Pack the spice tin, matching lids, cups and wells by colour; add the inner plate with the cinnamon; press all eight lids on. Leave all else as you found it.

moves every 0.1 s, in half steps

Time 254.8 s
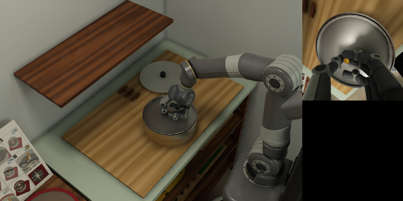C547 R514806514475597505595526480015t500463681i530483652m500501670r470483651e593691450

R500522500
R502520500
R502512500
R500502500
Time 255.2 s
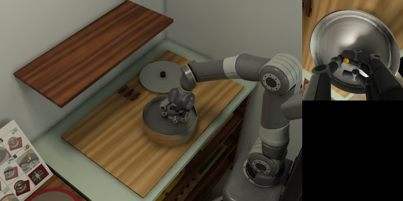C547 R514810514475597505595526480015t500462681i530483652m500501670r470483651e592691451

Rm500495498
Rm500493497
Rt500487499m500497500
Rt500479498m500498501
Rt500479498m500499502
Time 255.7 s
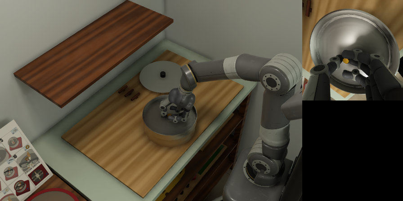C547 R515810514474597505594526480022t500455681i530483652m500500671r470483651e592691451

Rt500479497m500502503
R498502500t500489498m500504502
Rt500496499m500505501
Rt500501500m500506500
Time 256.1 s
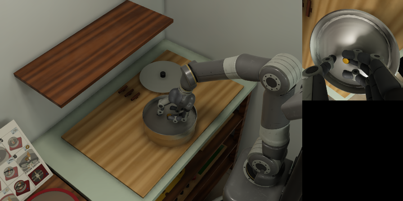C547 R514810514474597505594526480041t500437678i530483652m500502672r470483651e592691451

R500502500m500507500
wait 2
Rm500502502
Rm500499502
Rm500494501
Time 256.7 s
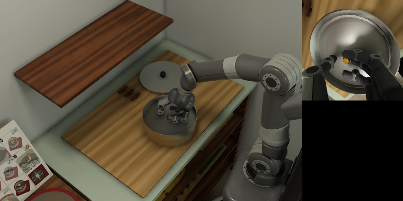C547 R514810514475597505594526480043t500439679i530483652m500505671r470483651e592691451

R500500500m500496500
R502490500m500496500
R502476502
R494470513500504500500m500500501
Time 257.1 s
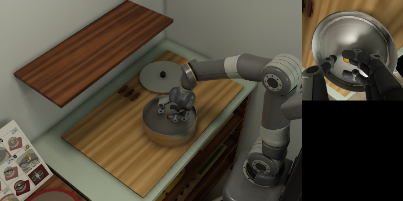C547 R515807514474597505594526480038t500439679i530483652m500500671r470483651e593691450

R481472532500508500500t500502500m500502500
R461478557500514502500t500507499m500503501
R448482577502518502500t500507499m500503501
R443486587502520502500t500507499m500502502
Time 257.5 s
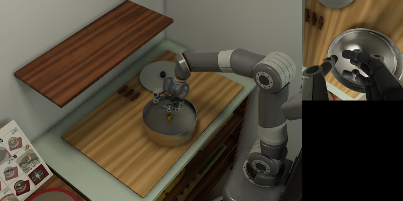C547 R507802526474596508592527471036t500443678i530483652m500502672r470483651e586692455

R440488590502522502500t500507498
R440492590501524504500
R439502588503524505500t500504499e440528554
R440522582503524505500t500502499
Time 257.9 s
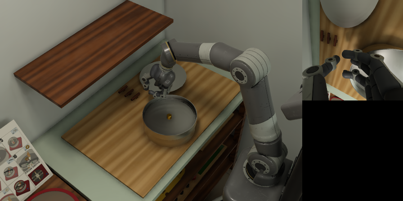C547 R494800546475596513585528455031t500450676i530483652m500504674r470483651e571698467

R441542574503522505500
R442564552503520505500
R443576528503518505500
R438570511504514503500
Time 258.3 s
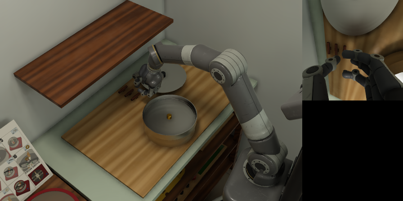C547 R481813558475595518576530443029t500451676i530483652m500504674r470483651e556707477

R433552502504508503500
R452534499504506503500
R474522500
R490510501
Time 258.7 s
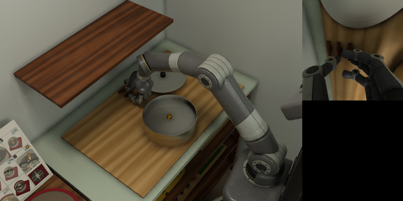C547 R470822559476595520573532439029t500451676i530483652m500504674r470483651e547714479

R498506500
hold
hold
hold
Rt500508500m500496497
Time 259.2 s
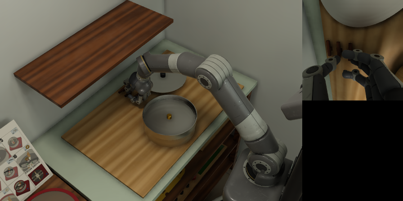C547 R470823559475595521573532440029t500451676i530483652m500504674r470483651e547714479

hold
Rm500496497
Rm500497497
hold
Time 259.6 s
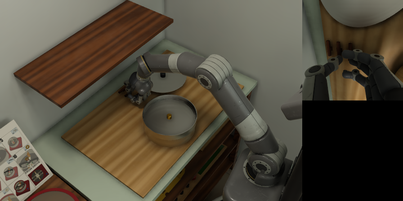C547 R470823559475595521573532440017t500458676i530483652m500499669r470483651e547714479

hold
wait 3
R498510500
R498520500
R500522500
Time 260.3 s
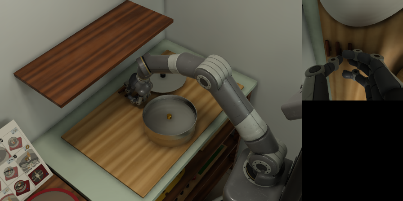C547 R469825559475595521573532440016t500459676i530483652m500498669r470483651e546714479

R500516500
R500510500
hold
hold
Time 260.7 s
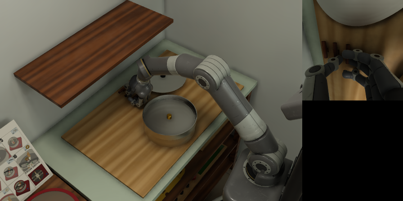C547 R470828559475595521573532440016t500459676i530483652m500498669r470483651e545715480

hold
Rt500507502
Rt500505502
Rt500506502
Rt500508501
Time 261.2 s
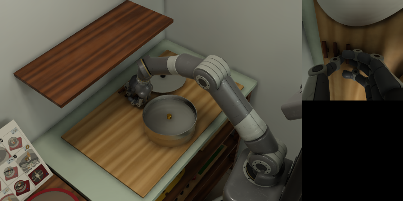C547 R470827559475595521573532440012t500463677i530483652m500498669r470483651e545715480

Rt500509500
Rt500510500
Rt500510500
Rt500510500m500499500
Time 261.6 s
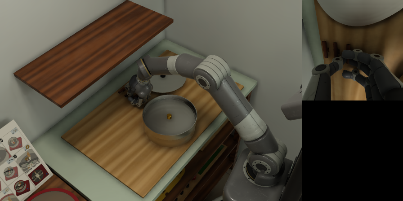C547 R469827559475595521573533440006t500470678i530483652m500499669r470483651e545715480

Rt500511499m500497499
Rt500511498m500496498
Rm500494497
Rm500493496
R503502496m500491495
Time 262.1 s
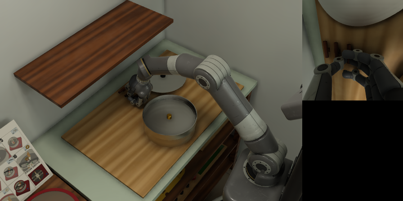C547 R469827559475594521573533440005t500472679i530483652m500500670r470483651e545715480

R503488494
R505466491500498500500m500490494
R514440476502494502500
R522424457502488502500
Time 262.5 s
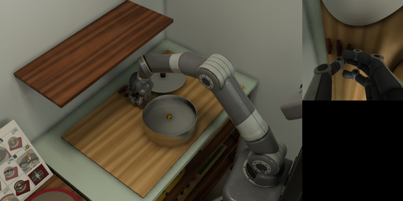C547 R471820556473594521574534442004t500473679i530483652m500500670r470483651e549711476

R526418445502486502500
R527420437500484500500
R535434426498484498500
R544452420498482498500
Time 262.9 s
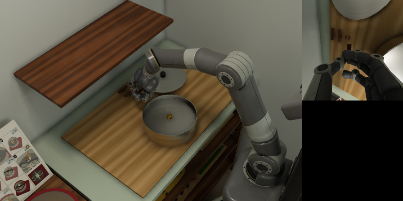C547 R477803542470594519580535451004t500473679i530483652m500500670r470483651e563700466

R549472412498482498500
R554490409498484498500
R554504407496484497500
R552514407496484497500
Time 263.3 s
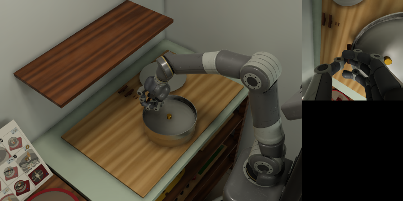C547 R489799522469594514586534461004t500473679i530483652m500500670r470483651e580693455

R552522408499484496500
R549528414499484496500
R538530435498488498500
R525530455498492498500
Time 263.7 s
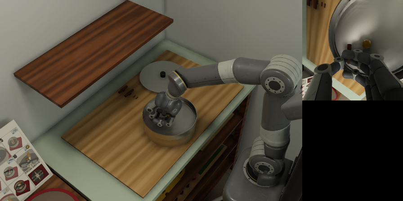C547 R499805504469594510590533471004t500473679i530483652m500500670r470483651e592691449

R511526477
R503520494
R500514500
R500508502
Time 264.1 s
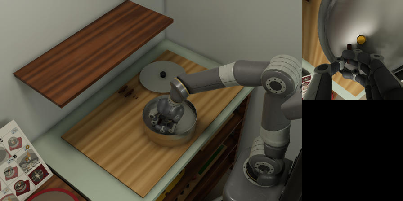C547 R501810501469595509591532472004t500473679i530483652m500500670r470483651e592691449

R500502500500498500500
Rm500496498
Rm500494497
Rm500493496
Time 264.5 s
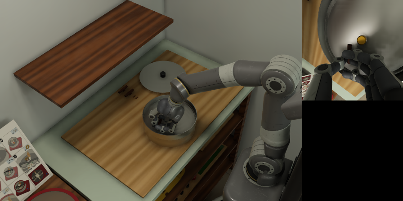C547 R501810501469595509591532473004t500473679i530483652m500501670r470483651e592691449

Rt500489499m500491495
Rt500491499m500490494
Rt500492498
Rt500492497
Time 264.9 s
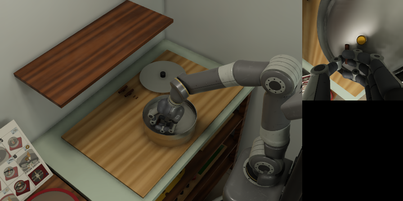C547 R501810501469595509591532473006t500465679i530483652m500494667r470483651e592691449

Rt500491498m500500501
Rt500489499m500505504
Rt500490499m500507504
Rt500498500
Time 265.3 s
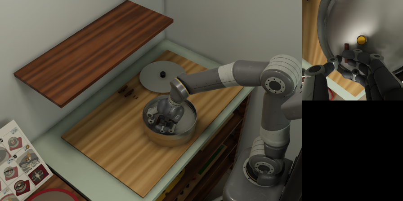C547 R501810501469595509591532473016t500456677i530483652m500495668r470483651e592691449

Rt500503500m500502501
Rt500506500
hold
Rt500503499
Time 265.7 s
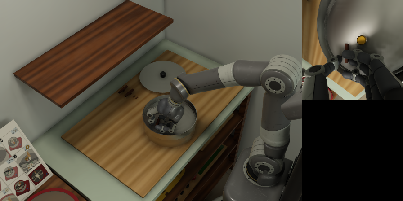C547 R501810501469595509591532473018t500456677i530483652m500498669r470483651e592691449

hold
R500498500
R502490500t500501500
R504478503500502500500
R491470519500504500500
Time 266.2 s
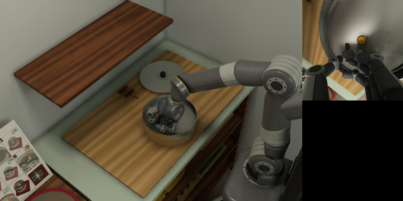C547 R501808501469595509591532473016t500459676i530483652m500498669r470483651e593691448

R474470541500506502500
R456474564500510502500
R446478579502512502500
R443482587502514502500
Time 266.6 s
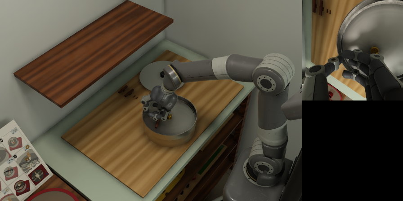C547 R492801514469594512588533466015t500459676i530483652m500498669r470483651e584692453

R443486589502514502500
R443496587502514502500
R443506587501516504500e434528549
R447524585503516505500
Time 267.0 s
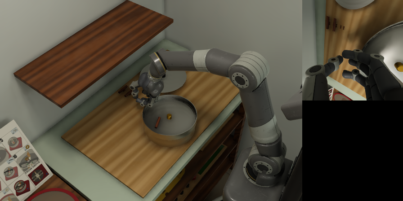C547 R481800532470594515584534458015t500459676i530483652m500498669r470483651e569697462

R454544582503516505500
R459560573503516505500
R464570569502516502500
R464570569500514500500
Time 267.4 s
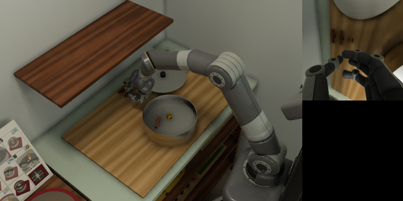C547 R471811549470593520578536448015t500459676i530483652m500498669r470483651e554707473

R462564569498514498500
R465550560499512496500
R473536545498508498500
R486526524500504500500
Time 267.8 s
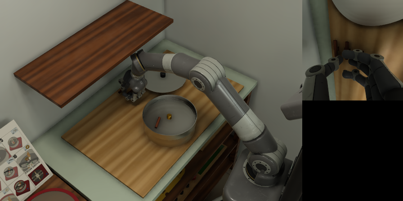C547 R463823563475595520574532440015t500459676i530483652m500498669r470483651e541720483

R497522508
R498512498
R500506498
R500502500
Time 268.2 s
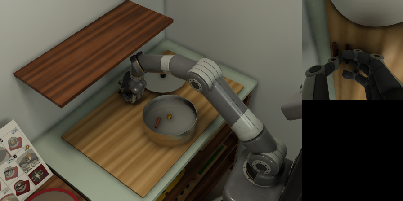C547 R462827565475595520573532440015t500459676i530483652m500498669r470483651e540722484

hold
hold
hold
R498500502
R494500501
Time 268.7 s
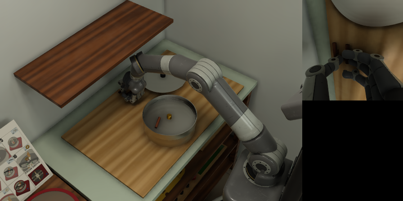C547 R462828565475595521573533440015t500459676i530483652m500498669r470483651e540722484

R496500501
hold
Rm500500499
hold
Rt500510500
Rt500506502
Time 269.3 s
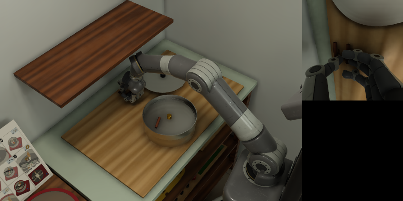C547 R461828566475595521573533440014t500461676i530483652m500498668r470483651e539722484

Rt500506502
Rt500506502m500500501
Rt500508501
Rt500509500
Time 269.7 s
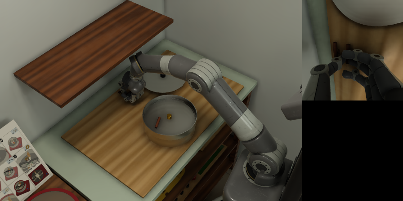C547 R461827566475595521573533440007t500468678i530483652m500498669r470483651e539722484

Rt500510499
Rt500511499m500499499
Rm500498498
Rm500497497
